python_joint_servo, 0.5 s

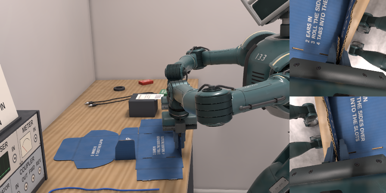R joints 78 43 -84 118 -94 78 -18, 387 -90 34, 0 26 -96, 100 3 0, 11. L joints 90 37 -97 116 -91 69 -8, 385 58 33, 1 -25 -97, -100 -5 0, 9. Torso joints 296. Base. Camera 426 1420 595, 5 -96 -28, -100 -4 -5
right.servo_j([1.370, 0.756, -1.464, 2.055, -1.636, 1.355, -0.317])
right.gripper.move(0.011)
left.servo_j([1.574, 0.645, -1.698, 2.030, -1.583, 1.205, -0.145])
left.gripper.move(0.009)
torso.move(0.296)
base.move(0.000, 0.000, 0.000)

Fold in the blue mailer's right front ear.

right.servo_j([1.355, 0.927, -1.432, 2.017, -1.572, 1.362, -0.531])
right.gripper.move(0.060)
left.servo_j([1.571, 0.647, -1.698, 2.026, -1.578, 1.204, -0.153])
left.gripper.move(0.000)
